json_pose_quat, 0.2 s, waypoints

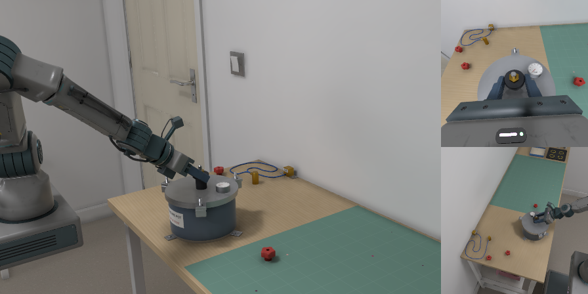R 465 -245 156, 77 5 -64, 7 -100 0, 43. Camera -119 -1379 645, 48 82 -31, 86 -51 -5
{"arm": {"position": [0.465, -0.245, 0.156], "rotation": [0.012, -0.904, -0.031, -0.426], "gripper": 0.043}}

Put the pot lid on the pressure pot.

{"arm": {"position": [0.464, -0.245, 0.158], "rotation": [0.012, -0.903, -0.031, -0.427], "gripper": 0.032}}
